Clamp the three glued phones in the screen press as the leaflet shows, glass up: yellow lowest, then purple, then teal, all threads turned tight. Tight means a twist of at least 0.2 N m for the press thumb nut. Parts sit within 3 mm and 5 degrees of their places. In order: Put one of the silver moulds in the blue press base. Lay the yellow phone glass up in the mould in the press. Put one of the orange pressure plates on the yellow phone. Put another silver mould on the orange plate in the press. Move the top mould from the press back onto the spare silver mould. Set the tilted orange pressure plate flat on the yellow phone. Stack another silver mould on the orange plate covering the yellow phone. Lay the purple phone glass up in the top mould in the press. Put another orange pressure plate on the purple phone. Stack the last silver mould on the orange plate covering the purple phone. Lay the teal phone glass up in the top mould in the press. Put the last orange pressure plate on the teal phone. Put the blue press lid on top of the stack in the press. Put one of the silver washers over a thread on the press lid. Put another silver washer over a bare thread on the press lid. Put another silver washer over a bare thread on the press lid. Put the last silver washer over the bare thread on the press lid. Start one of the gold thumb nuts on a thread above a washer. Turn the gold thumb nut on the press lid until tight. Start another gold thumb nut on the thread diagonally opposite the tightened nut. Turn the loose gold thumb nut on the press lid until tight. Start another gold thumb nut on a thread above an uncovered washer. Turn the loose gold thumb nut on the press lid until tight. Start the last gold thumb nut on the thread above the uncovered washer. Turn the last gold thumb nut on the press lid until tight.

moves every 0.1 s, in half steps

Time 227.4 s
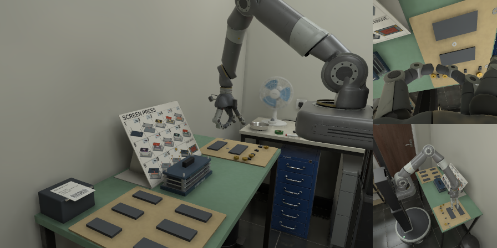C515 R548588574500600500573500568004t500485658i530625657m500512660r470625657e555451501

R511504523500496500500t500492500m500508500
R522512543500490500500
R534532564500480500500
R537550571500474500500
R531572560500478500500
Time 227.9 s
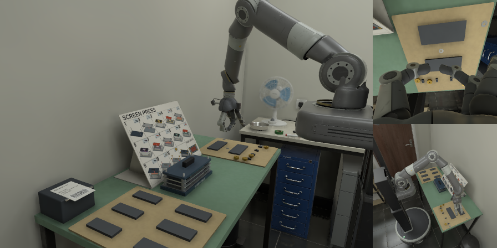C515 R556596588501600499561500579019t500478658i530625656m500520660r470625657e558459514

R522584539500486502500
R511574519502494502500
R503554508
R500528500
hold
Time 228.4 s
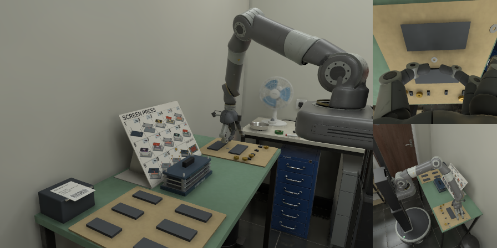C515 R558611592500600500558500582020t500477658i530625656m500520660r470625657e559471524

hold
hold
R498500500
hold
hold
hold
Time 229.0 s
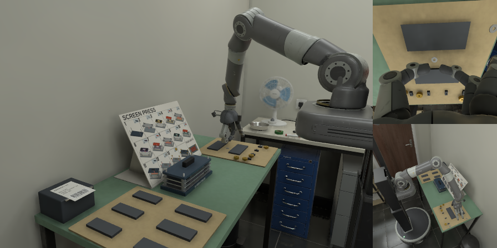C515 R558611592500600500558500582020t500477658i530625656m500520660r470625657e559470524

R500510500
R498522502
R500528502
R500528500
R500524498
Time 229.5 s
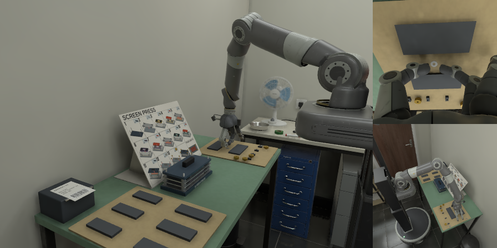C515 R558617593500600500558500582020t500477658i530625656m500520660r470625657e559474526

R500520498
R500514500
R500510500
R500506500
hold
hold
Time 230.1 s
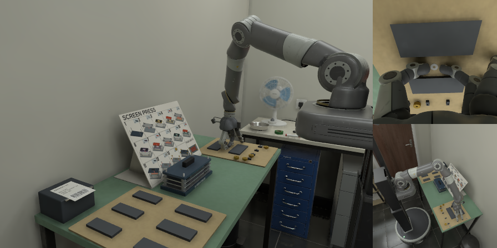C515 R558620592500600500558500582020t500477658i530625656m500520660r470625657e558477527

Rt500506500m500495500
hold
hold
Rt500504500m500495500
hold
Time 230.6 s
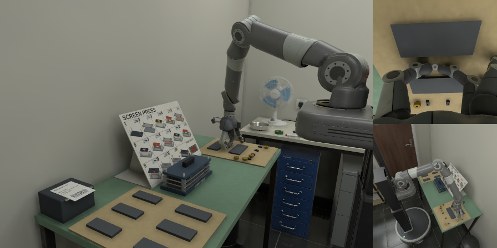C515 R558620593500600500558500582010t500482658i530625656m500516660r470625657e558477527

Rt500499500i500499501m500498499r500499501
Rt500501498i500494505m500496497r500496504
Ri500493506r500492507
Rt500503499i500493506m500495498r500491507
R500498500i500492506r500492507
R500492498
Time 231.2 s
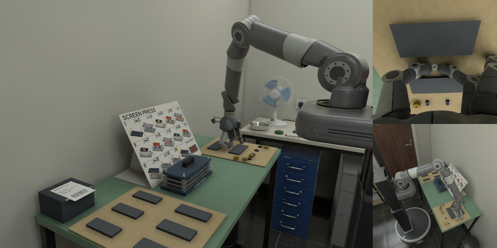C515 R558620593500600501558499582010t500482658i530618662m500515660r470618663e558477527

R500488498i500492506r500492506
R500482500i500492505r500493505
R500472500t500503498i500492505r500494504
R500464500i500493504
R500458500i500493504r500497502
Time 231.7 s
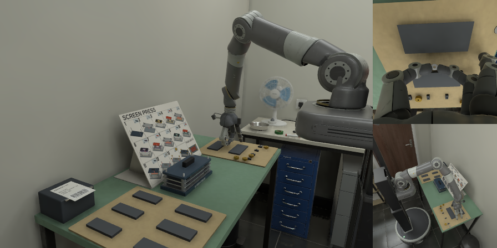C515 R558614592500600500558500582010t500482658i530606670m500515660r470609670e559472525

R500446498
R497432494i500496502r500497501
R491422481
R484420462r500498501
R475432441r500495502
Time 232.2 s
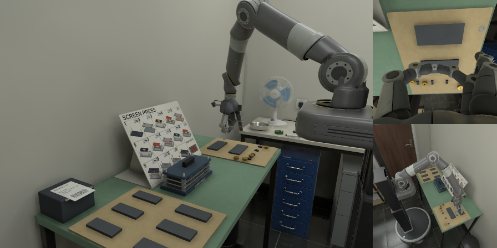C515 R556595588500600501558500582009t500482658i530601673m500515660r470605671e560458515

R466452422
R461474411r500496502
R458490407
R458498405498502498500
R460500405
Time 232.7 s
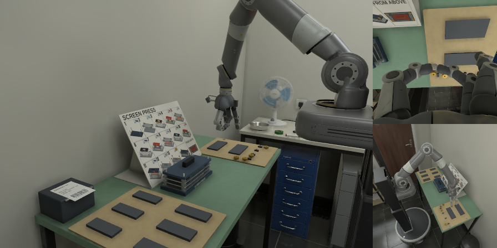C515 R545588564500600501558499581009t500482658i530600673m500515660r470600674e558446497

R460500405e486482435
R460500407e486484435
R458500407498502500500
R458502405
R460500405
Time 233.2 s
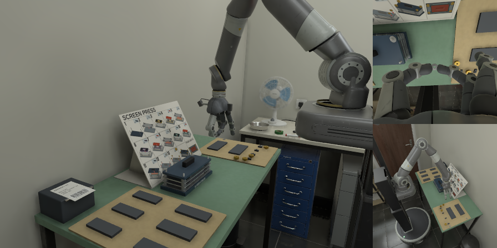C515 R534588537500600500560500580009t500482658i530600673m500515660r470600674e555441479

R460500405
R461508411500502500500
R464520418
R473532437
R485540466
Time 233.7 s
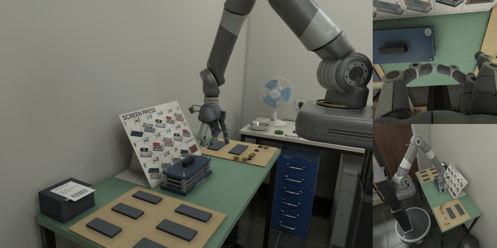C515 R524592514500600501560499580009t500482658i530600673m500515660r470600674e552442465

R496532488
R500514500
hold
hold
hold
R500500500
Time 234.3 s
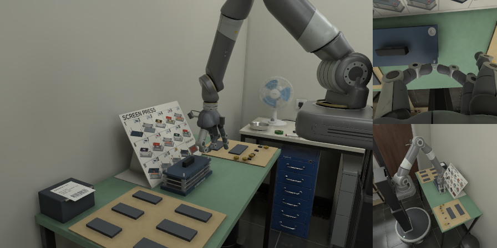C515 R523596513500600500560500580009t500482658i530600673m500515660r470600674e550444466

hold
hold
R498508500
R498518500
R498520500
R500516500
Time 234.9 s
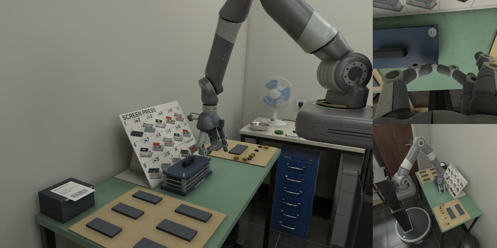C515 R523599513500600500560500580009t500482658i530600673m500515660r470600674e548446467

R502512500
R500510500
R498508500
R500508500
R500510500
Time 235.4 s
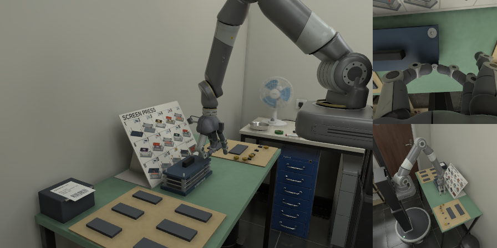C515 R523602513500600500560500580009t500482658i530600673m500515660r470600674e547448468

R500510500
R500508500
R500506500
hold
hold
